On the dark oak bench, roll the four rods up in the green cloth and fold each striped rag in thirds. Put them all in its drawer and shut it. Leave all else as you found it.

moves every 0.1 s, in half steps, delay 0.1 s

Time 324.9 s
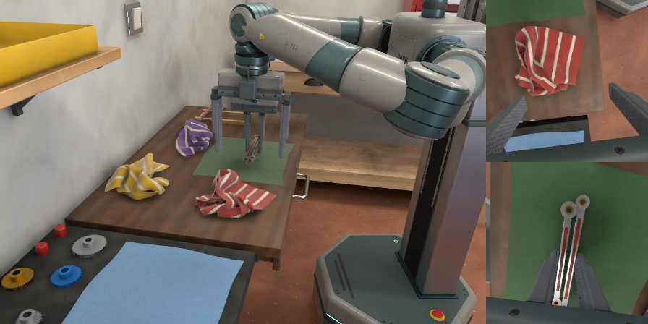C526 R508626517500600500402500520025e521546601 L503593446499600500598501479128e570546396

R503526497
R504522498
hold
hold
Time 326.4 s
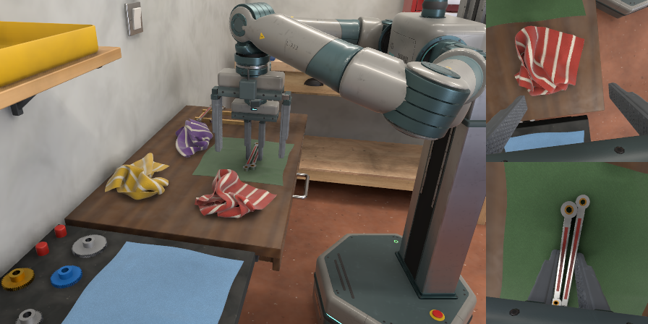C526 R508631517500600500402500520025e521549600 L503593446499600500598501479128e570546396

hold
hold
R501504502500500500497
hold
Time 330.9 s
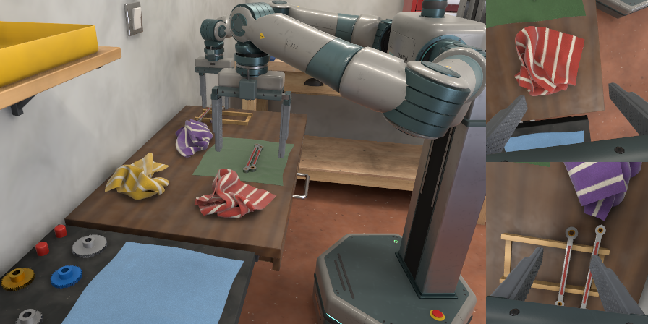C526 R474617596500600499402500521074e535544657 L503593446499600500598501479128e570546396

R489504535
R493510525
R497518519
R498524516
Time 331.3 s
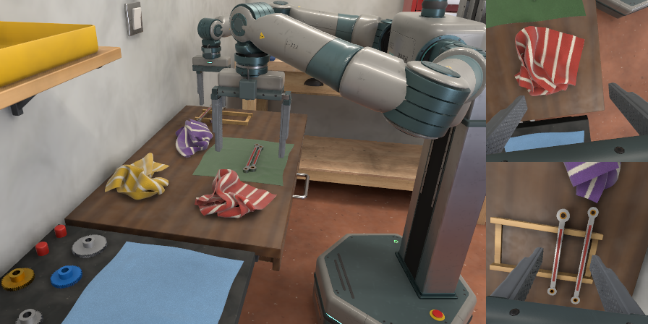C526 R471618603500600499402500521074e536545659 L503593446499600500598501479128e570546396

R499526513
R498524510
hold
hold
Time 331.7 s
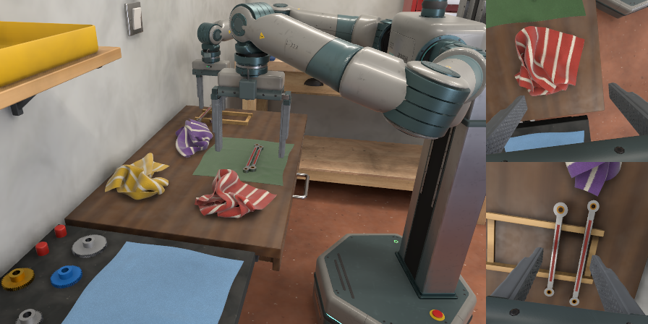C526 R471623605500600500402500521074e536548660 L503593446499600500598501479128e570546396

hold
R503500501
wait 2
R503504501
R503512501500502500497
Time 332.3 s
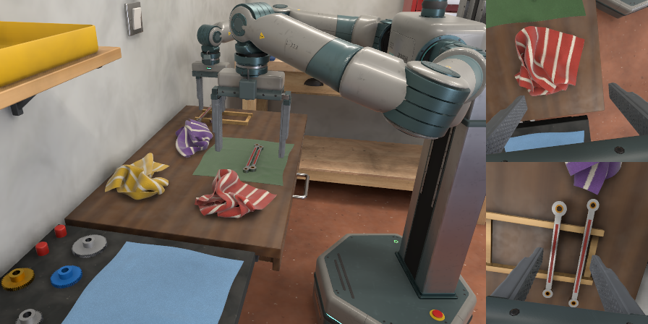C526 R471623605500600500402500521074e536548660 L503593446499600500598501479128e570546396

R503520501
R503524501500500500497
R501522502
R500518500
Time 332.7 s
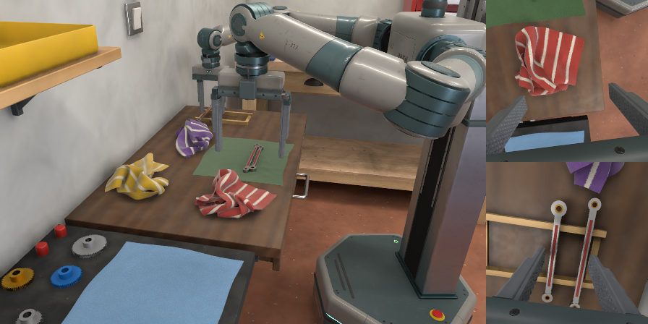C526 R471627605500600500402500521068e536550660 L503593446499600500598501479128e570546396

R500510500
hold
hold
R503500501500500500496
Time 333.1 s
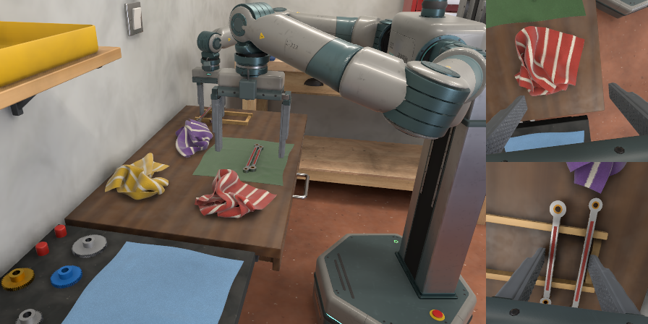C526 R470629605500600500402500521068e536551660 L503593446499600500598501479128e570546396

hold
R503498501500500500496
hold
R503498501500500500495
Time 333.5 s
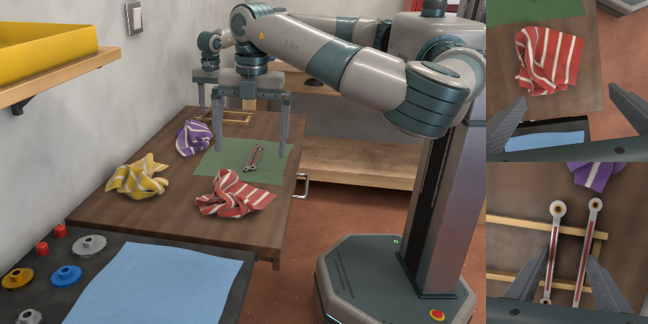C526 R471629605500600500402500521060e536551660 L503593446499600500598501479128e570546396

hold
R503498501500500500494
hold
R501498502500500500494
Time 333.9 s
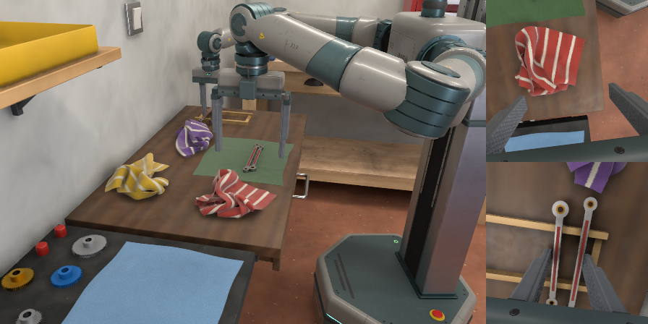C526 R471629605500600500402500521049e536551660 L503593446499600500598501479128e570546396

Re498496494
R503498501500500500493
R503498501
hold
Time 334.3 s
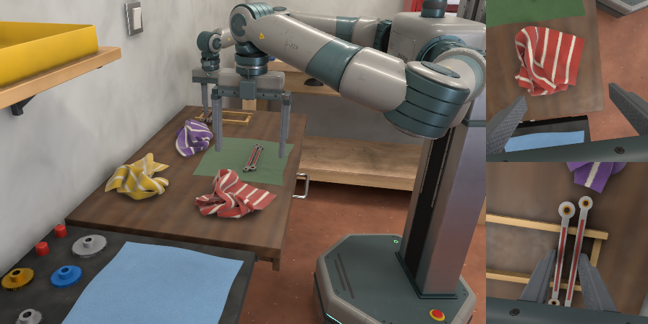C526 R471629605500600500402500521036e536550659 L503593446499600500598501479128e570546396

hold
R503498501500500500493
hold
R503498501500500500494
hold
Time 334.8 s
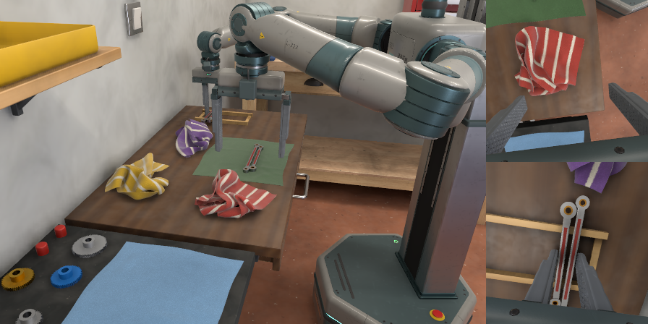C526 R471629605500600500402500521029e536550659 L503593446499600500598501479128e570546396

R501498502500500500488
hold
hold
hold
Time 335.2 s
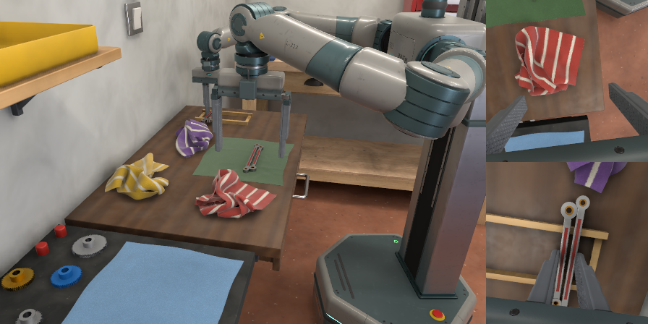C526 R471629605501600500402501521025e536550659 L503593446499600500598501479128e570546396

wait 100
R504490498
R506480498
R508468494
R510460494
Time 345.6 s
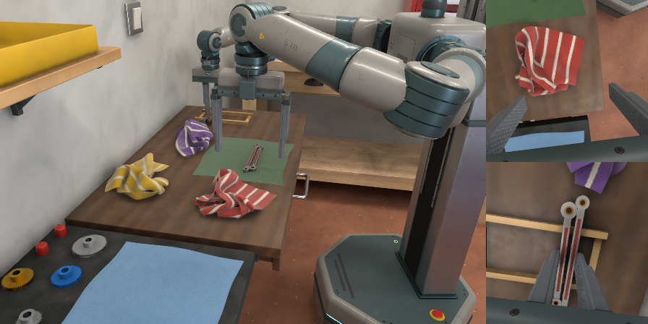C526 R471627605500600500402500521025e536549659 L503593446499600500598501479128e570546396

R512462493
R513466490
R517474484
R523480477
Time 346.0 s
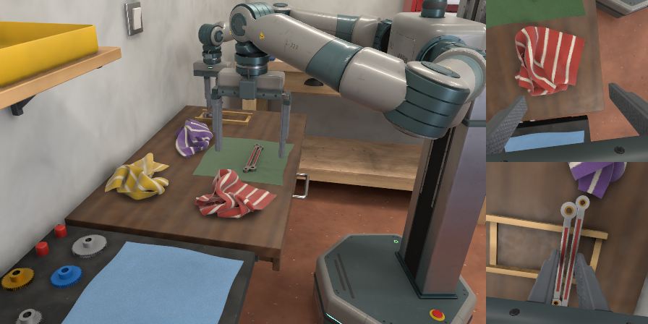C526 R473621603500600500402500521025e536546660 L503593446499600500598501479128e570546396

R533486465
R541488452
R548490439
R553490430
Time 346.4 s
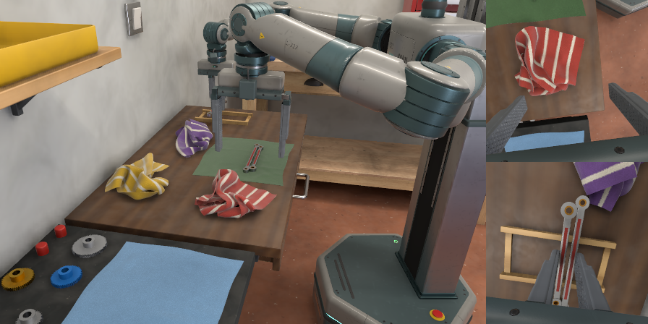C526 R478620597500600500402500521025e536545659 L503593446499600500598501479128e570546396

R556492422
R558492417e484488468
R559492414
R559492412
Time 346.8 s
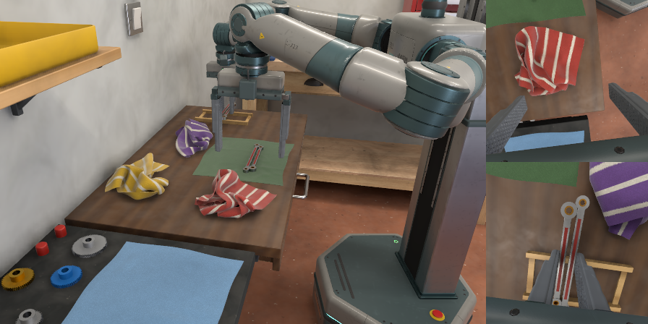C526 R488619583500600500402500521025e533543654 L503593446499600500598501479128e570546396

R555494414
R547496415
R541498418
R538498415498500501500
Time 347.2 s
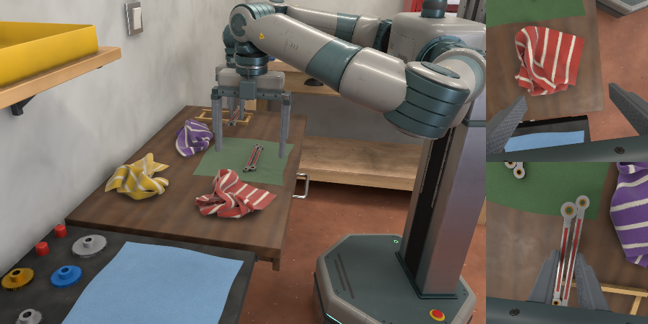C526 R496619568500600500402500521025e530542645 L503593446499600500598501479128e570546396

R534498410
R531498404e474492418
R529498399e474496413
R528500397e476498408
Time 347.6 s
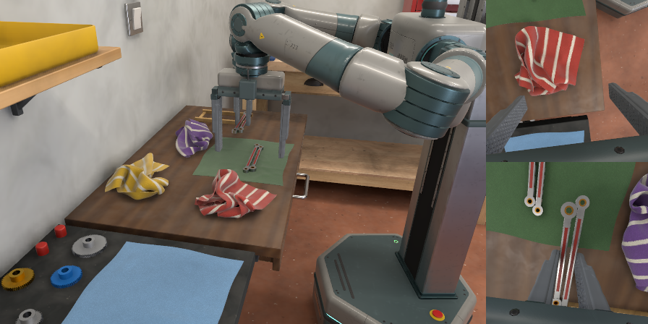C526 R500619554500600500402500521025e527542637 L503593446499600500598501479128e570546396

R528500395
R526502398
R524500401
R522502408
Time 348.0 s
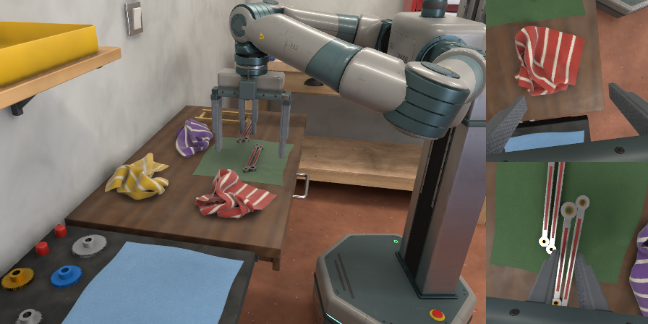C526 R505620535500600500402500521025e522541617 L503593446499600500598501479128e570546396

R519502416
R517502428
R513502443
R510504457
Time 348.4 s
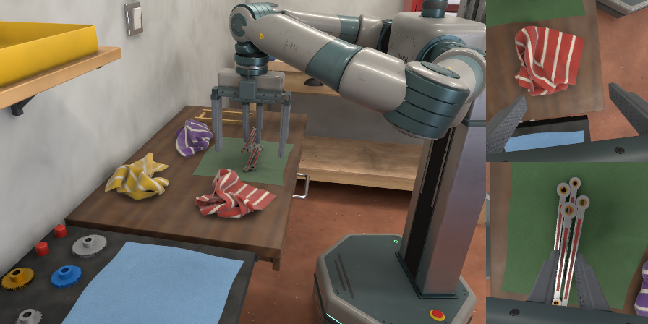C526 R507620522500600500402500521025e522542605 L503593446499600500598501479128e570546396

R508508473500498500500
R506512482
R504518490
R503522492
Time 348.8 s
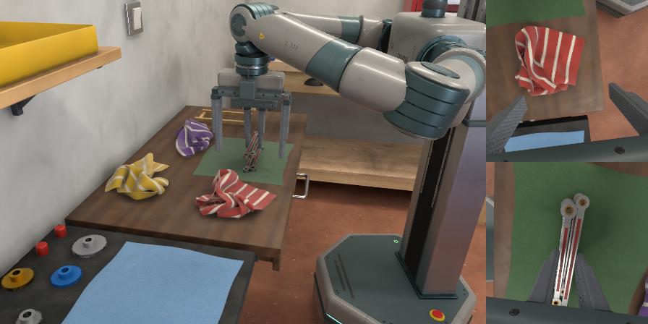C526 R508623518500600500402500520025e521544601 L503593446499600500598501479128e570546396

R505520496
R503516497
R502510499
R502504499
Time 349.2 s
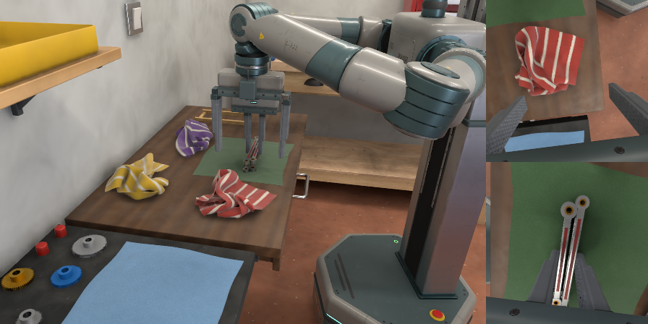C526 R508626517500600500402500520025e521546600 L503593446499600500598501479128e570546396

hold
hold
hold
hold
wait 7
